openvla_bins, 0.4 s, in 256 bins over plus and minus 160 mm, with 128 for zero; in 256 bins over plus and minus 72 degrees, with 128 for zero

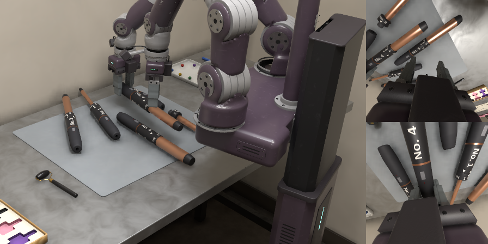R -195 -107 2001, -7 87 49, -76 27 -59, 34. L -85 -69 1755, -8 89 46, -3 46 -89, 56. Base. Camera 1814, 7 -87 -49

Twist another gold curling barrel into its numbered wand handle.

126 155 143 128 128 128 65 146 128 134 126 181 156 151 128 128 128
